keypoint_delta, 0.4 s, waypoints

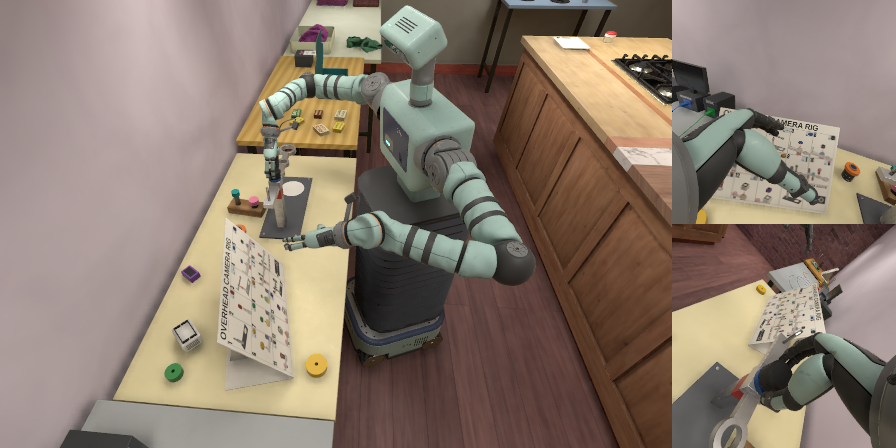R -219 735 1010, 0 100 1, -15 1 -99, 46, tips 13 10 104, 17 69 105, 3 69 105. L -89 660 633, -46 57 68, 83 2 55, 81, tips 13 10 103, 18 -89 104, 3 -89 105. Base. Camera 1762, -1 70 71, 100 1 0

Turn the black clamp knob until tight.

R498500501450501477550499519t500505500i500495500m500495500 L500500500500500499500500499 B500500499
